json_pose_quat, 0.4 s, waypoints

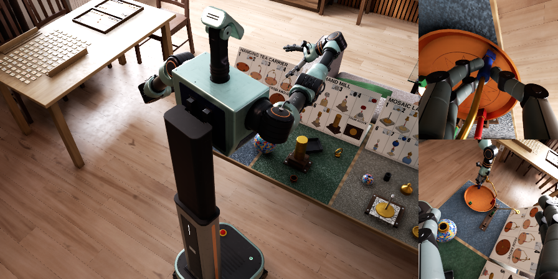R 583 102 507, -42 72 -55, 68 65 33, 126, tips 0 -75 146, 12 74 147, -12 74 147. L 329 500 65, 7 -13 -99, 8 99 -12, 4, tips 0 10 145, 12 -14 148, -12 -7 146. Base. Camera -652 -751 1546, 44 52 -73, 73 -68 -5
{"right": {"position": [0.583, 0.102, 0.507], "rotation": [0.354, -0.276, -0.836, -0.316], "gripper": 0.126, "thumb": [0.000, -0.075, 0.146], "index": [0.012, 0.074, 0.147], "middle": [-0.012, 0.074, 0.147]}, "left": {"position": [0.329, 0.500, 0.065], "rotation": [0.039, 0.038, 0.997, -0.061], "gripper": 0.004, "thumb": [0.000, 0.010, 0.145], "index": [0.012, -0.014, 0.148], "middle": [-0.012, -0.007, 0.146]}, "base": [0.000, 0.000, 0.000]}

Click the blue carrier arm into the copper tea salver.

{"right": {"position": [0.584, 0.102, 0.506]}, "left": {"position": [0.322, 0.496, 0.095], "rotation": [0.038, 0.037, 0.997, -0.062], "gripper": 0.028, "thumb": [0.000, 0.027, 0.145], "index": [0.012, -0.028, 0.147], "middle": [-0.012, -0.026, 0.146]}, "base": [0.000, 0.000, -0.001]}
